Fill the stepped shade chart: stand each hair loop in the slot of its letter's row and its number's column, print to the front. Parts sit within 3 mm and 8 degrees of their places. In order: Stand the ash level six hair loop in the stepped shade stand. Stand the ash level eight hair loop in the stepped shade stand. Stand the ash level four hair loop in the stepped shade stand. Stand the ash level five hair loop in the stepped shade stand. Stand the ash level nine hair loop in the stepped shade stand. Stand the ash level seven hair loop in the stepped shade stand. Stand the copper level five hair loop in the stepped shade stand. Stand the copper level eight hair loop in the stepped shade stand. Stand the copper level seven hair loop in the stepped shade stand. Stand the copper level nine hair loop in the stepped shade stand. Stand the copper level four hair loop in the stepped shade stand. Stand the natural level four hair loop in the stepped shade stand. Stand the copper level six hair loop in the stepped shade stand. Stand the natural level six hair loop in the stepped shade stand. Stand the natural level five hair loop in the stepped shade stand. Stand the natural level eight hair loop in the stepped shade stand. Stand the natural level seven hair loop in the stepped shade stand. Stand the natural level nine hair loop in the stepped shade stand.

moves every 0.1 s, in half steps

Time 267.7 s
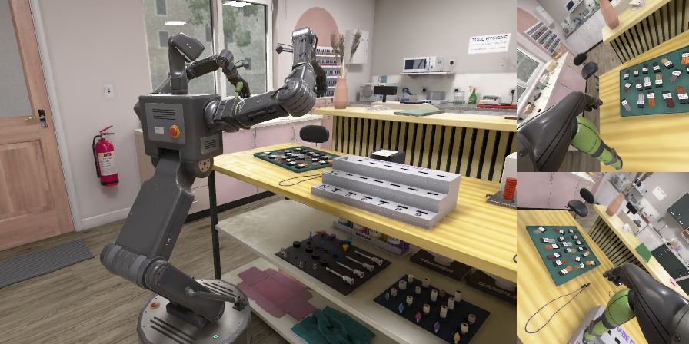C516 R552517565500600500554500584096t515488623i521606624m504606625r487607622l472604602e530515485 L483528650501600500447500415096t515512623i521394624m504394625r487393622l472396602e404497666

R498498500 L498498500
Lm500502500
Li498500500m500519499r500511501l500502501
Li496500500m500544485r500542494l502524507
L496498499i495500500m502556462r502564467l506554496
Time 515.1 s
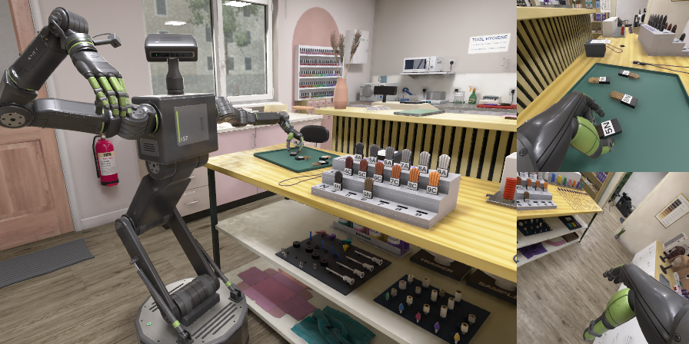C516 R416517439500600500581500441096t515488623i521606624m504606625r487607622l472604602e338516464 L551597684479584449407499536028t514483624i515424625m506456574r490460566l478461559e476552680

L503518497
L501516498
L500510498t501494500i500505500
L500506498t501488500i500511500
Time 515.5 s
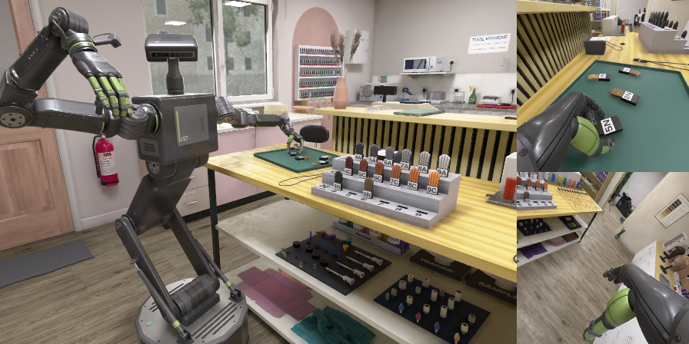C516 R416517439500600500581500441096t515488623i521606624m504606625r487607622l472604602e338516464 L551601684480584449407499536024t515480624i515426625m506456574r490460566l478461559e477553680

Lt500495501i500506501
Lt500496500i500504500r500500499
Lt500493498i501507498m500500497r500500497l501499498
Lt501488497i502512497
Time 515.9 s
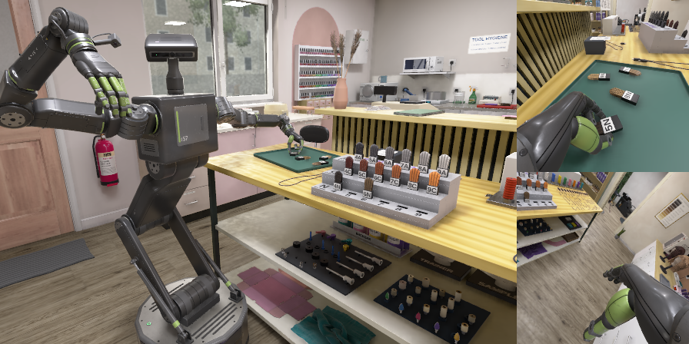C516 R416517439500600500581500441096t515488623i521606624m504606625r487607622l472604602e338516464 L551601684480584449407499536015t515474624i515432625m506456572r490460564l479460558e477554680

Lt501490498i501509498m500500497r500500497l501499497
Lt500495499i500505499m500500497r500500497
Lt500496499i500504499m500500497l500500498
L501496498m500500497r500499497l500500498
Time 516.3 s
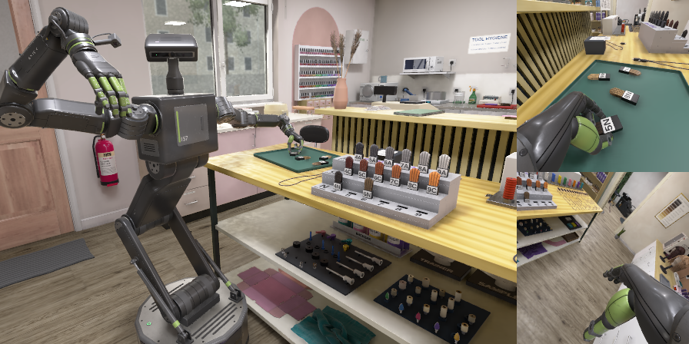C516 R416517439500600500581500441096t515488623i521606624m504606625r487607622l472604602e338516464 L551601684480584449407499536015t515474624i515432625m506456568r490460561l479460555e477554680

L502480493502502500500m500500497
L504462483504504499500m500500499
L508450461508506498500
L515446436511510495500
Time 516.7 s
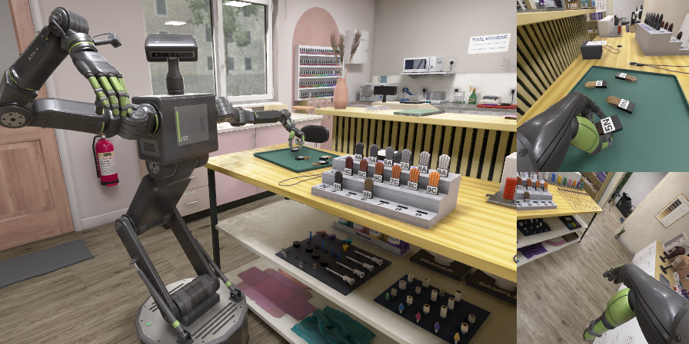C516 R416517439500600500581500441096t515488623i521606624m504606625r487607622l472604602e338516464 L553593678479586454408499540015t515474624i515432625m506456567r490459559l479460554e475551681

L515448415513512495500
L514456401513514495500
L512462396515514494500
L511464392514514492500e502492501
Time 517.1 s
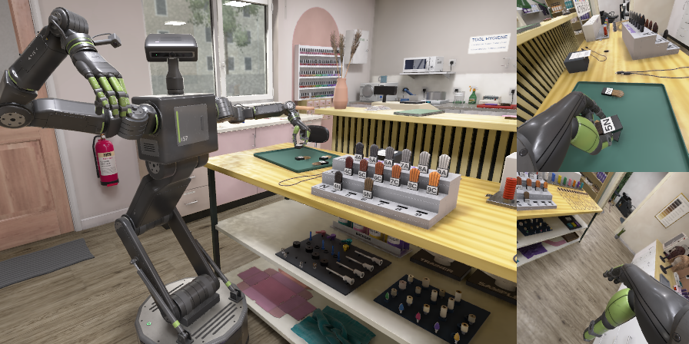C516 R416517439500600500581500441096t515488623i521606624m504606625r487607622l472604602e338516464 L556584657479592466413498549015t515474624i515432625m506456567r490459559l479460554e472548682

L509466392514514490500t501496500e510494499
L507468393514512490500e518486499
L505468393514512490500e526482497
L505470393514512490500e537486492
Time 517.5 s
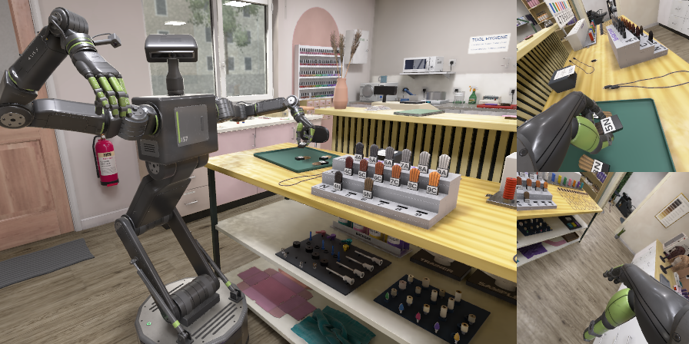C516 R415517439500600500581500441096t515488623i521606624m504606625r487607622l472604602e339516464 L558577634483596479418498557016t516474624i515432625m506456567r490459559l479460554e476545682

L507470393515512488500
L507472393515512486500
L507474393515512486500
L507476393515510486500
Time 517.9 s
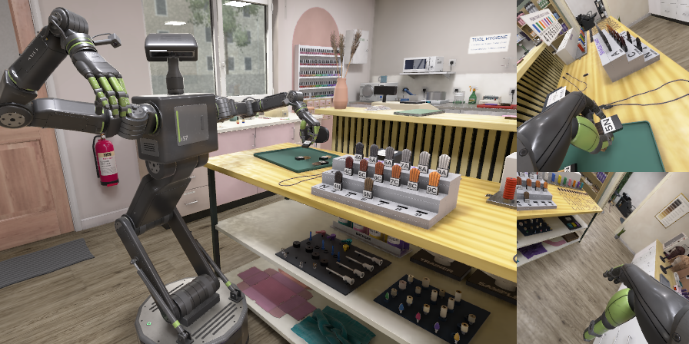C516 R416517439500600500581500441096t515488623i521606624m504606625r487607622l472604602e338516464 L560571611492599492423499564016t516474624i515432625m506456567r490459559l479460554e488540679

L507478393515510486500
L509478392515510486500
L512480394514510484500
L512482394514508482500
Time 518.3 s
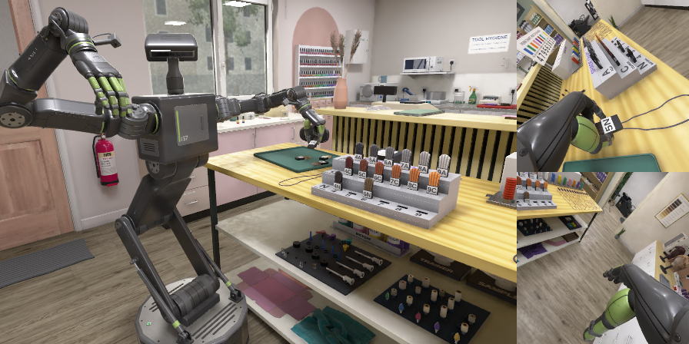C516 R416517439500600500581500441096t515488623i521606624m504606625r487607622l472604602e338516464 L563567588504600504428500570016t516474624i515432625m506456567r490459559l479460554e506534670

L514484393516508481500
L514486393516508481500
L516488393515506480500
L516488393517506479500e569468398
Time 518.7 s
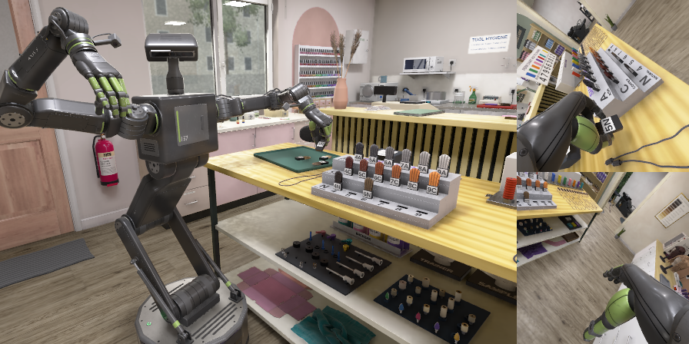C516 R416517438500600500581500441096t515488623i521606624m504606625r487607622l472604602e338516464 L567564564518597516432501573016t516474624i515432625m506456567r490459559l479460554e524528652

L516490393517504479500e560466389
L516490395517504477500t500494499e550472382
L516494395517504477500t500493498i500505499m500499499l500499499e539476380
L518498394517502477500t500495499e529482373
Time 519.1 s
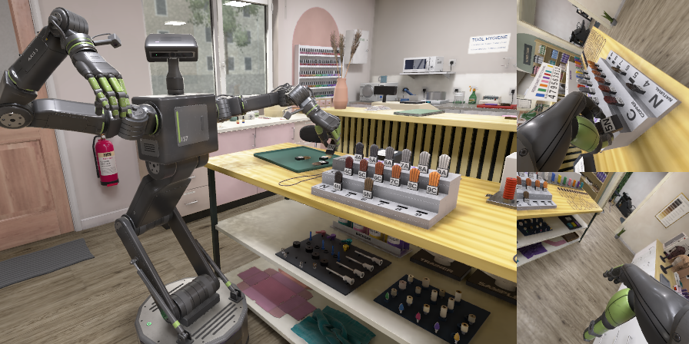C516 R416517438500600500581500441096t515488623i521606624m504606625r487607622l472604602e338516464 L571562541534590528434501575015t515474624i515432625m506456566r490459559l478459554e536521626

L518500394519502477500t500494498r500499499e518482369
L518502394518502475500t500493499i501507499m500500499l500500499
L519508396520500474500t500492498i501508498m500500498r500499498l500500498
L517518398520498474500t500491498i501510498
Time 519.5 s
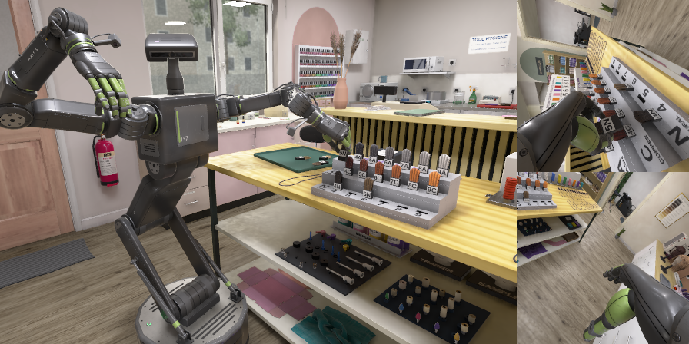C516 R416518438500600500581500441096t515488623i521606624m504606625r487607622l472604602e338516464 L576564517549577541434501576015t515474624i515432625m506456565r490458558l478459552e538519597

L516538409520498474500t501490498i502511498m500500498r499499498
L514560428522498474500l500499499
L511580462520496474500e472544416
L508586492519496477500t501489497m500499499e477544444
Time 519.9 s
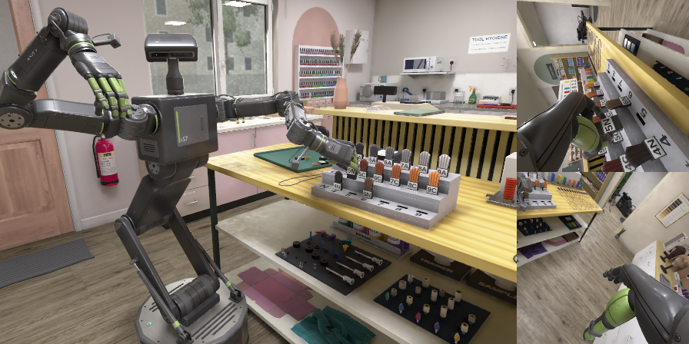C516 R416518438500600500581500441096t515488623i521606624m504606625r487607622l472604602e338516464 L579575504559561553433501574015t515474624i516432625m506456563r489457556l478458551e532526572

L508572508512498484500t500491498i500508498
L507550511506498492500t500495499i500504499
L504524509t500496499m500501502r500501501l501501501
Lm500501503r500501502l501501502
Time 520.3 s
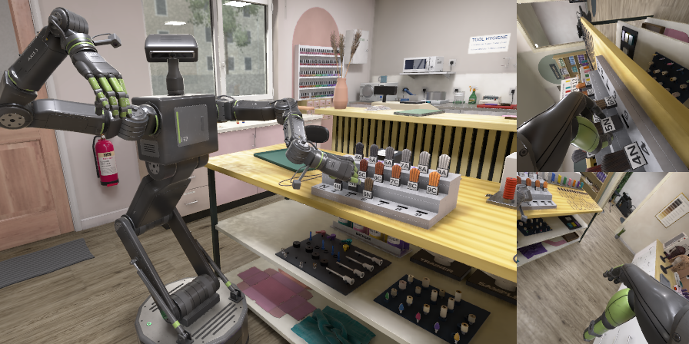C516 R416517438500600500581500441096t515488623i521606624m504606625r487607622l472604602e339516464 L581586506563553558432502573016t515474624i515432625m506455564r490458557l478458551e530533568

hold
Lm500500502r500500502l501501502
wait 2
L499500504
L500500508
